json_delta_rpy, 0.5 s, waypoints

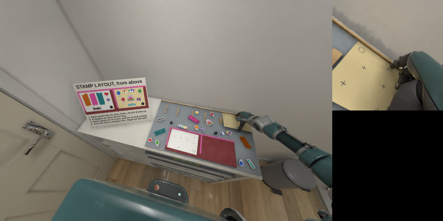R 610 -368 30, 6 0 -100, 100 0 6, 74, tips 15 -15 122, 15 105 124, 6 44 74, -9 40 66, -21 39 60. Base. Head 14 54. Camera 125 12 693, 57 15 -81, 24 -97 0

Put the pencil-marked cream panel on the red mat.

{"arm": {"position": {"x": 6.8, "y": 3.1, "z": 55.7}, "rotation": {"roll": -0.1, "pitch": -33.8, "yaw": 0.3}, "grip": 0.74, "thumb": {"thumb_x": 0.1, "thumb_y": 4.0, "thumb_z": 1.0}, "index": {"index_x": -0.3, "index_y": 0.2, "index_z": 0.3}, "middle": {"middle_x": 0.0, "middle_y": -0.1, "middle_z": 0.0}, "little": {"little_x": -0.5, "little_y": 0.0, "little_z": -0.7}}}
